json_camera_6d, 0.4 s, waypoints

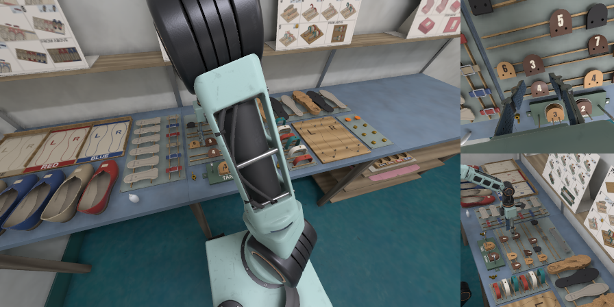R -86 -67 694, 1 65 76, 95 -24 20, 61. Base. Camera 552, 0 -64 -77
{"arm": {"position": [-0.086, -0.067, 0.694], "rotation": [-0.310, -0.721, 0.620, 0.951, -0.239, 0.197], "gripper": 0.061}, "base": [0.000, 0.000, 0.000]}

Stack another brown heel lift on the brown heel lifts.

{"arm": {"position": [-0.092, -0.055, 0.726], "rotation": [-0.312, -0.732, 0.606, 0.950, -0.240, 0.198], "gripper": 0.061}, "base": [0.000, 0.000, 0.000]}
